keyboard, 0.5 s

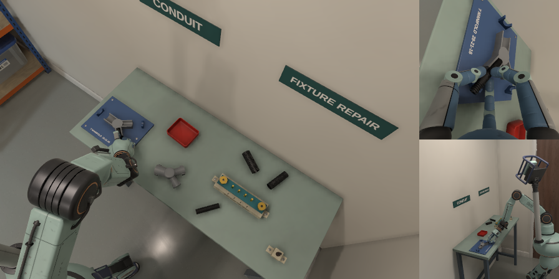R -310 1039 468, -30 60 74, 70 -39 60, 13, tips 0 -15 146, 11 6 145, -14 9 146. Base. Camera 1079, 4 91 42, 100 -5 0

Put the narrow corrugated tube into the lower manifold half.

> r3 z16 thumb 0 -12 1 index 9 5 1 middle -10 7 1
